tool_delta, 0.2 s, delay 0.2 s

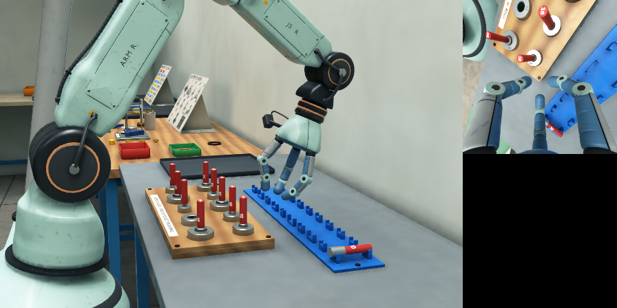R 91 281 1011, -39 92 -10, 88 40 25, 31, tips 0 -24 147, 20 11 147, -20 12 146. Base. Camera 380, 0 20 98, 100 0 0

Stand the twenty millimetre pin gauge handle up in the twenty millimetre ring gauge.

R421568496522498500501t500499500i500500500m500500500 B500500500
